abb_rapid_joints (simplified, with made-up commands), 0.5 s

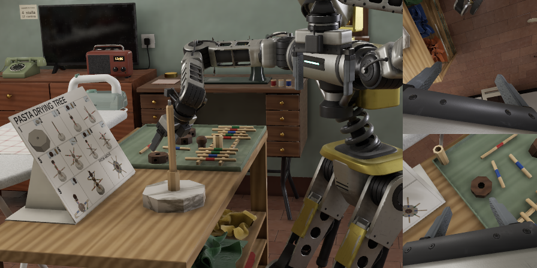R joints 89 46 -105 113 -125 105 131, 443 -300 886, 24 -60 -76, -90 -43 6, 77. L joints 5 117 22 115 -53 101 -122, 300 345 1135, 0 0 -100, -42 91 0, 110. Torso joints 379. Base. Camera 1076 1549 1391, -37 -90 -24, -92 39 -4
T_ROB_R: MoveAbsJ [88.5,46.3,-105.4,112.8,-125.1,104.8,131.0], v10, fine, tool0;
T_ROB_R: g_MoveTo 77.3;
T_ROB_L: MoveAbsJ [5.3,117.3,22.4,114.6,-52.8,101.0,-122.3], v10, fine, tool0;
T_ROB_L: g_MoveTo 110.0;
Set_torso [378.5];
Set_base [0.0,0.0,0.0];

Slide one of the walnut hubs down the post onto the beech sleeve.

T_ROB_R: MoveAbsJ [89.8,47.4,-111.7,107.9,-126.3,110.1,143.0], v150, fine, tool0;
